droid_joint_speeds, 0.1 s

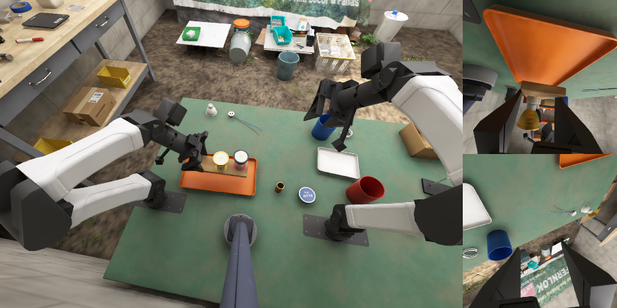R joints 10 -14 106 56 72 14, 333 -188 991, 44 39 -81, -12 92 38, 75. L joints 21 -40 147 49 49 -58, 190 160 877, 5 -72 -69, 100 5 2, 59. Camera -93 11 1430, 51 9 -85, 17 -99 0

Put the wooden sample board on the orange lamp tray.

[0.00, 0.00, 0.00, 0.00, 0.00, 0.00, 0.00, -0.01, 0.12, 0.15, -0.19, -0.03, -0.04, 0.27]
